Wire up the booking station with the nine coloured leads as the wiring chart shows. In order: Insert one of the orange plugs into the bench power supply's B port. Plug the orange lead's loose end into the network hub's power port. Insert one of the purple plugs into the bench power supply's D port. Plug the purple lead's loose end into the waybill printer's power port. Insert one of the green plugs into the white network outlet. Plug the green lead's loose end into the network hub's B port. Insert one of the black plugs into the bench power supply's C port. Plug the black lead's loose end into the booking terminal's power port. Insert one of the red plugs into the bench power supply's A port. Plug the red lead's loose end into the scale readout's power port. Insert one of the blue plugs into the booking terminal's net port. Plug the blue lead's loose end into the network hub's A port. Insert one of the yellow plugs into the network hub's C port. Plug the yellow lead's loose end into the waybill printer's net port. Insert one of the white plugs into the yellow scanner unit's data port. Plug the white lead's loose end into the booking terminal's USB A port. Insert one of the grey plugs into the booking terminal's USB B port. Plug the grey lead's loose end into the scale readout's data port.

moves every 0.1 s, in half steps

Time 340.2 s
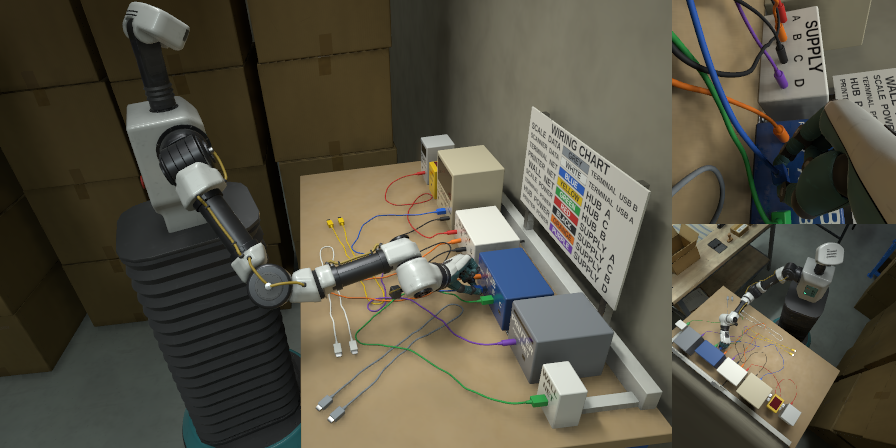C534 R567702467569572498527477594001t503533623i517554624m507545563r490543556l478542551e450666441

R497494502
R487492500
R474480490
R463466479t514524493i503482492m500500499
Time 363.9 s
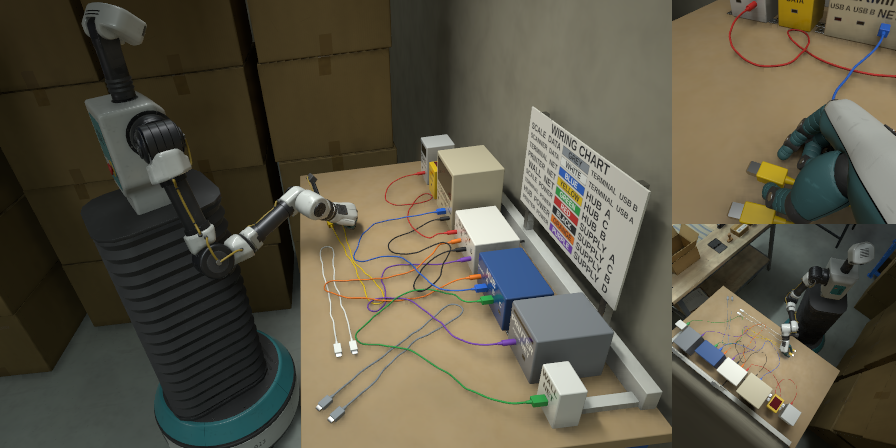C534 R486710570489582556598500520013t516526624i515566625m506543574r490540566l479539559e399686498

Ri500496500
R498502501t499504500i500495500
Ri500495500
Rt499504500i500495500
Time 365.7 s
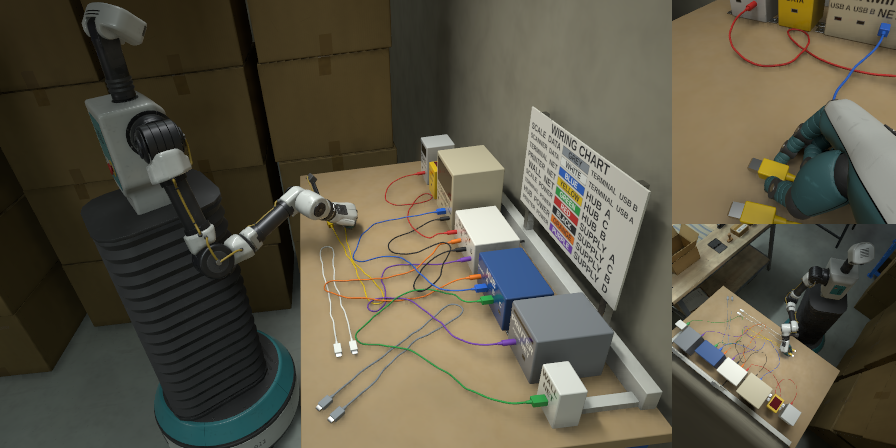C534 R486709570489582556598500520003t516532624i517558625m507544566r490541558l479540553e399686498

R503452488500508500500t501517495i502484494m500500497r500501498l500501498
R507444467500518500500t501512496i501489496m500501498
R515450435500534500500r499501499l500501499
R522464411500546500500t501514495i502487495r499502499
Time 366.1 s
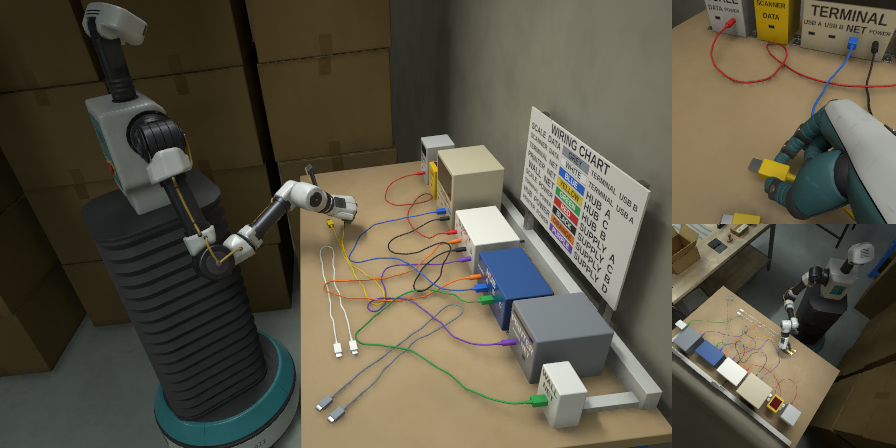C534 R488700564496582557600500507005t516532624i516559625m507544563r490542556l478542551e401682490

R526476400500554500500t501514496
R527482399500556500500t502517495i503483494r500501500
R527486399500556500500t502520493i503480492
R527488399500556500500t502523492i504478491
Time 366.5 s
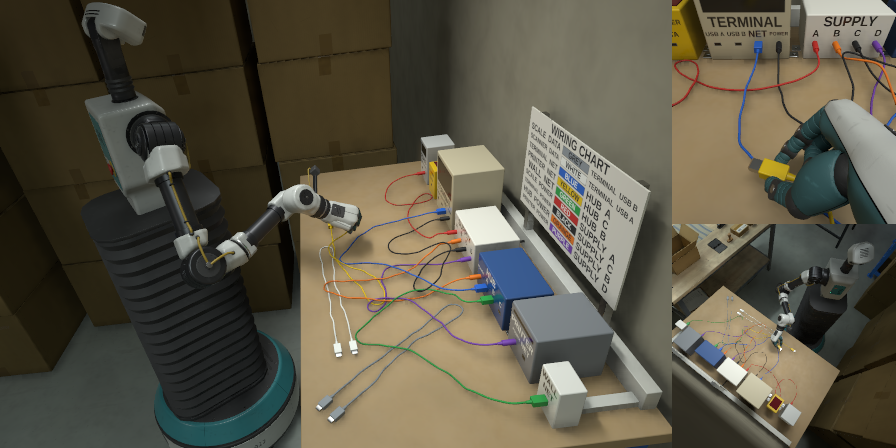C534 R495696543517582555595500470004t516532624i516558625m507545563r490543556l478542551e401673473

R527490402500556500500t503525490i505475488
R529490401500556500500t503528489i505473487
R529488401498556501500
R529488398498558501500i505473487
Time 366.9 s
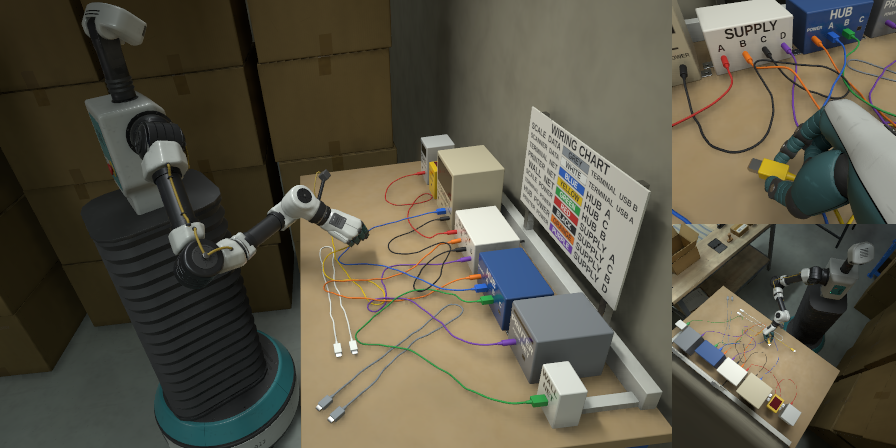C534 R501694522537582545577500436004t516533624i517558625m507545563r490543556l478542551e406660460

R529490401498558501500
R530490402499556498500
R530488402499556498500
R530488402498556501500
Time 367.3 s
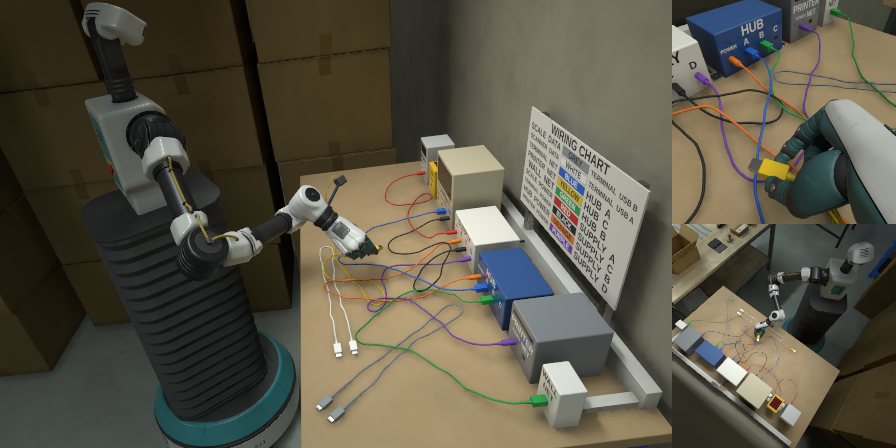C534 R508692500551581527546500411004t516533624i516558625m507545563r490543556l478542551e412649455

R528488409498552501500
R525488419500546500500
R519490437500538500500t503524490i504476489
R514492456498528501500t503522492i504479491
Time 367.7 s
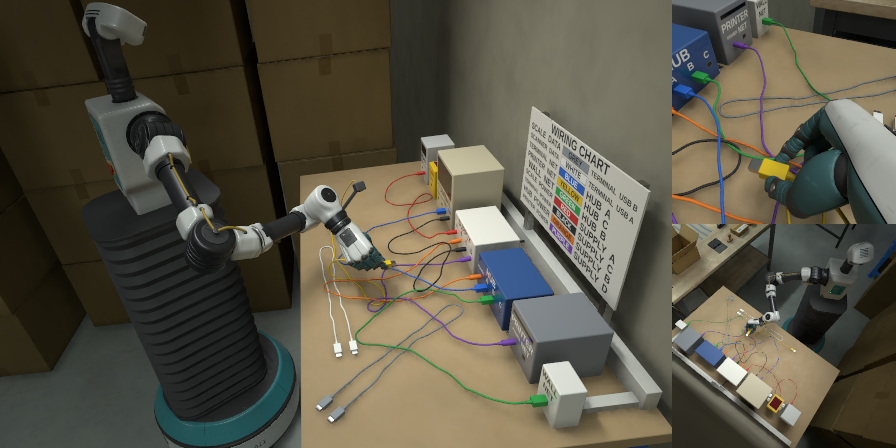C534 R513691483557582509515500401004t516533624i517558625m507545563r490543556l478542551e417646456

R505496478t502518494i502482493m500501499
Rt502511496i500487495
R499496498500502500500
R498498501
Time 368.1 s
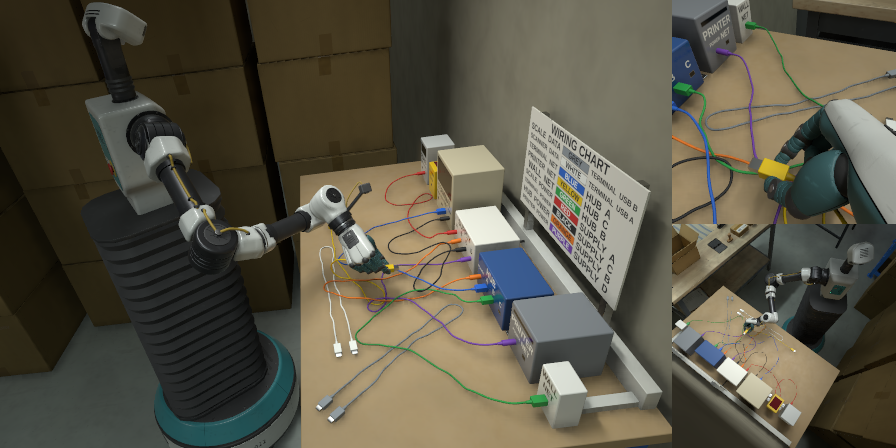C534 R514690479557582505509500400005t517532624i516558625m507546562r490543556l478542551e418648457

Ri502488496
hold
B500498500
B502492500
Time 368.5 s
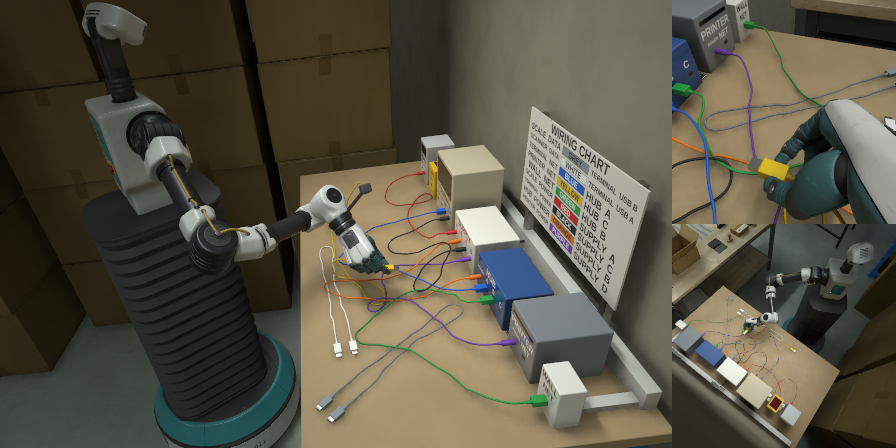C534 R514691479557582505508500400005t517532624i516558625m507546562r490543556l478542551e418648457

B504482499
B506472499
B508463499
B509455499
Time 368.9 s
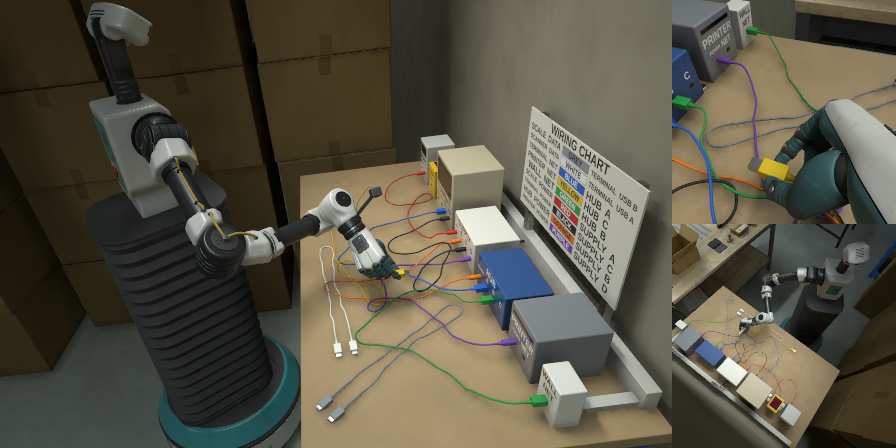C534 R522690472557582505508500400005t517532624i516558625m507546562r490543556l478542551e426648450

B510450498
B511448498
B511449498
B509454499
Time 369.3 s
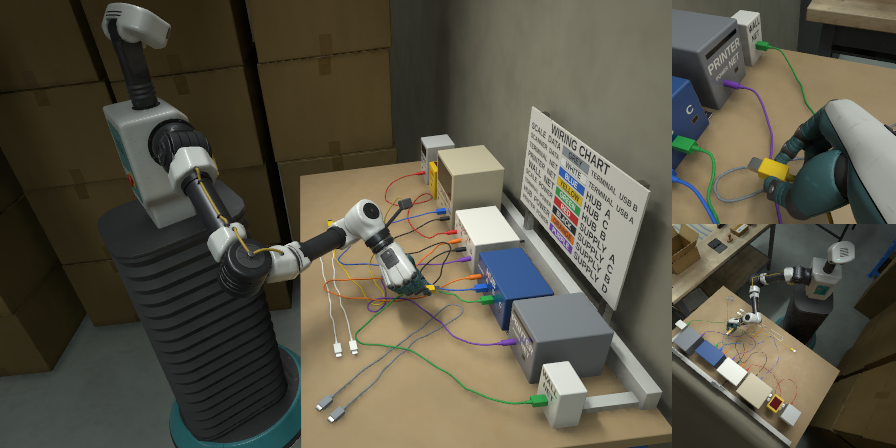C534 R538691455557582505508501400005t517532624i516558625m507546562r490543556l478542551e441648434

B508459499
B507467499
B505476499
B503487500
